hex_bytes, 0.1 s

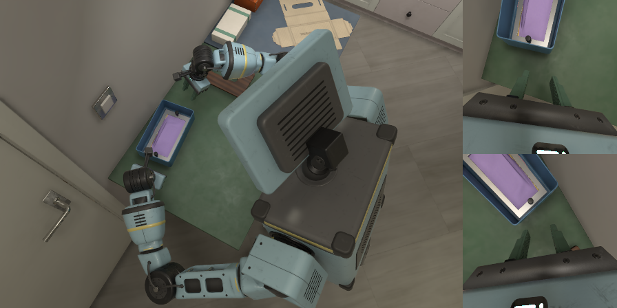R -131 1187 720, -30 95 -7, -62 -15 77, 42. L -241 1185 380, 4 92 39, 93 11 -35, 43. Base. Camera 1302, 3 93 36, 100 -3 0

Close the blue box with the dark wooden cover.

79780D7DA79E8488BE9497638497B685088B761935800800800
